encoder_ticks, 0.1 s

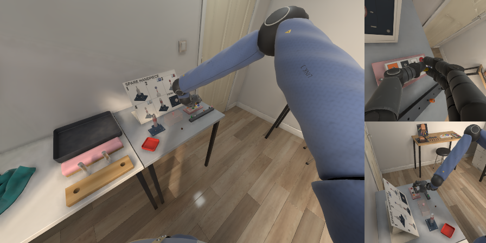R joints 111 4 -132 92 -65 -34 -119, 985 -24 71, 78 -25 -58, 18 -79 59, 0, tips 0 -9 176, 15 4 176, -15 12 178. Torso joints 574. Base. Camera 141 5 598, 75 7 -66, 9 -100 0
3314,2096,550,3100,1314,1665,697,0,0,-9,176,15,4,176,-15,12,178,574,0,0,2048

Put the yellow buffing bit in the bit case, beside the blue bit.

3313,2100,554,3100,1316,1667,692,0,0,-1,172,15,2,175,-15,1,174,574,0,0,2048
